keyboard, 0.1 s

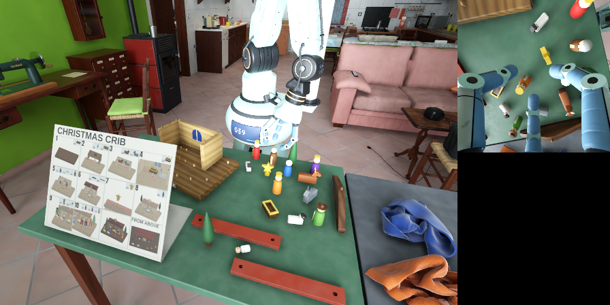R 159 396 695, -27 96 4, 92 25 30, 50, tips 0 -33 147, 28 16 147, -28 16 147. Base. Camera 559, 0 54 84, 100 0 0

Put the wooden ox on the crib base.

> d27 f7 s2 i3 q10
